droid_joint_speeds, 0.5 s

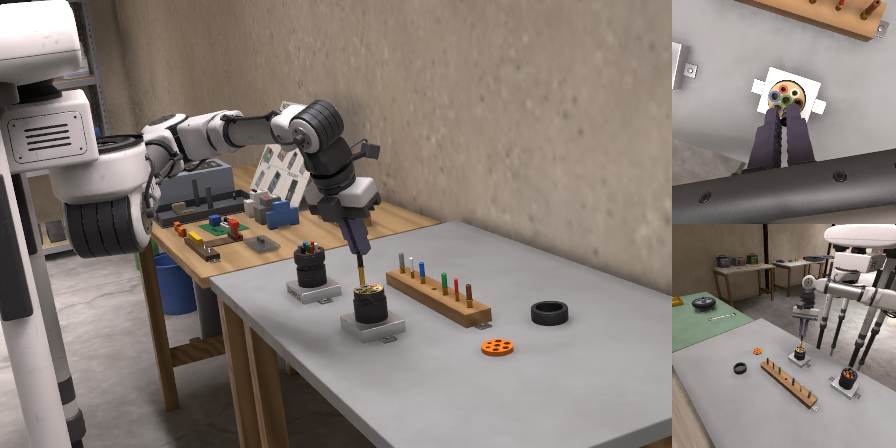R joints -73 96 78 136 -83 -97 81, 625 65 1013, 27 19 -94, 59 -81 0, 7. Torso joints 666. Base. Camera 212 -1230 1408, 27 93 -25, 95 -31 -11

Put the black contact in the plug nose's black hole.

[0.00, -0.02, 0.04, 0.02, 0.04, 0.01, -0.01, 1.00, 0.000, 0.000, 0.000, 0.000]
